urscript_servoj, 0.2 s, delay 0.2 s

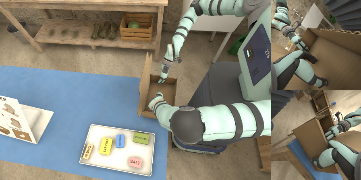R joints 49 51 -76 107 56 -36 -7, 415 -93 822, 35 -2 -94, 8 100 1, 3, tips 11 37 102, 20 52 104, 3 53 104. L joints 91 34 -129 92 32 9 31, 418 55 815, 15 -3 -99, 11 99 -2, 59, tips 12 -4 105, 17 -74 106, 3 -76 105. Torso joints 301. Base. Camera 440 425 1616, 13 -47 -87, -99 -14 -7
servoj([0.8497, 0.8966, -1.3236, 1.8731, 0.9731, -0.6263, -0.1158]) # right
rq_move(246) # right
set_thumb([0.011, 0.037, 0.102]) # right
set_index([0.020, 0.052, 0.104]) # right
set_middle([0.003, 0.053, 0.104]) # right
servoj([1.5956, 0.6003, -2.2506, 1.6142, 0.5629, 0.1609, 0.5470]) # left
rq_move(69) # left
set_thumb([0.012, -0.004, 0.105]) # left
set_index([0.017, -0.074, 0.106]) # left
set_middle([0.003, -0.076, 0.105]) # left
set_torso([0.301])
set_base([0.000, 0.000, 0.0000])

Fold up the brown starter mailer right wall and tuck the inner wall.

servoj([0.8496, 0.8831, -1.3377, 1.8453, 0.9805, -0.6175, -0.1317]) # right
rq_move(255) # right
set_thumb([0.018, 0.067, 0.083]) # right
set_index([0.016, 0.032, 0.095]) # right
set_middle([0.004, 0.042, 0.100]) # right
servoj([1.5918, 0.5679, -2.2700, 1.5889, 0.5707, 0.1405, 0.5599]) # left
rq_move(54) # left
set_thumb([0.013, -0.001, 0.104]) # left
set_index([0.020, -0.077, 0.106]) # left
set_middle([0.003, -0.077, 0.105]) # left
set_torso([0.299])
set_base([0.000, 0.000, 0.0004])
